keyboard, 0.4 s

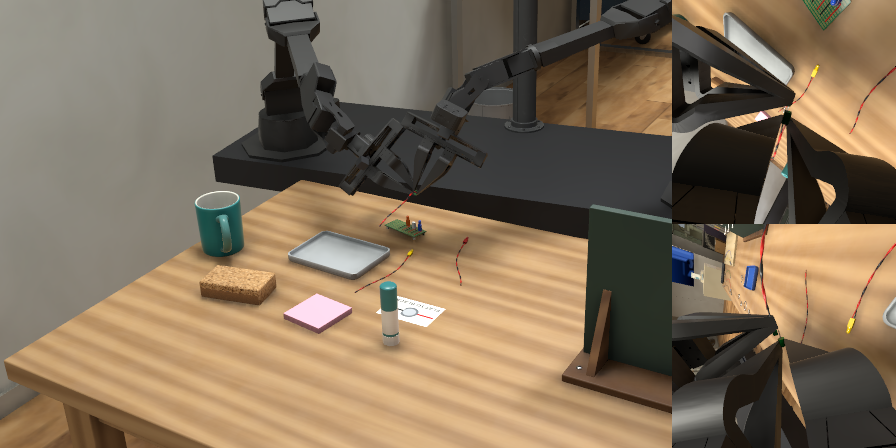R 82 684 1548, 71 54 -44, -67 72 -20, 4. L 91 667 1521, -54 77 -34, 83 41 -38, 6. Camera 791, -3 43 90, 100 7 0

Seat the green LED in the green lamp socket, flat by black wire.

R> x4 L> a1 w5 e1 x6
